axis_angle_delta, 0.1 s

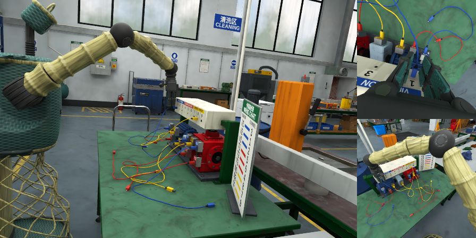R 855 89 316, 8 0 -100, -2 100 0, 24. Base. Camera 390 -1522 533, 31 93 -18, 95 -29 10

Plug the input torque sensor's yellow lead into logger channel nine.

position: -2.9 -3.0 0.8
base: 0.0 0.0 0.0
